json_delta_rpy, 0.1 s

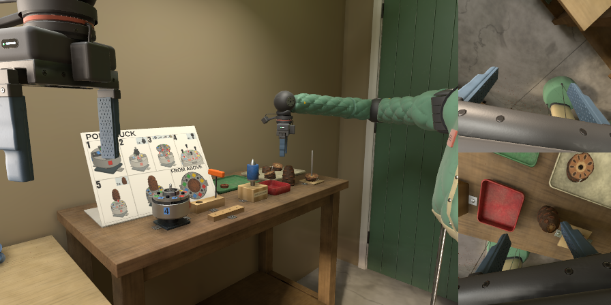R 614 -461 148, 1 1 -100, 2 -100 -1, 80. L 705 565 295, 0 0 -100, 0 -100 0, 110. Base. Camera 447 827 350, 30 -94 -16, -95 -30 -1

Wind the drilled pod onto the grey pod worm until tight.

{"right": {"position": {"x": -4.8, "y": -8.1, "z": -9.3}, "rotation": {"roll": -0.1, "pitch": -0.2, "yaw": 0.8}}}
